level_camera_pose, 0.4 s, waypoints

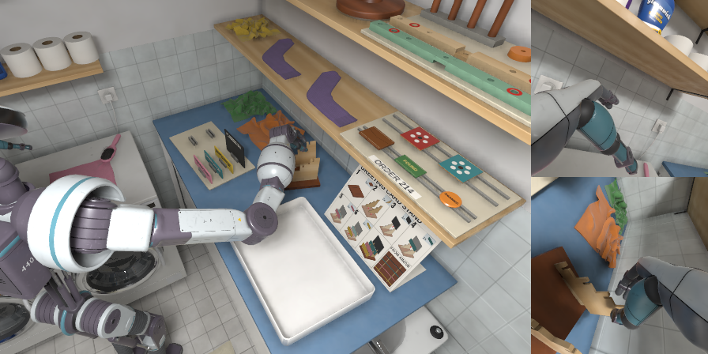R 177 1045 1204, 69 71 14, -22 2 98, 32, tips 22 32 153, 30 84 155, 6 84 154. L -1075 910 1119, 57 37 73, 63 37 -68, 119, tips 21 14 152, 30 -130 154, 6 -130 154. Base. Camera 1201, 0 72 69, 100 0 0
R544761551569571514478502598032t500500500i500500500m500500500 L231728530557537573563537432119t500500500i500500500m500500500 B500500500

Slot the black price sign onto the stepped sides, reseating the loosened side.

R544770551569571514478502598032i500501500m500499499
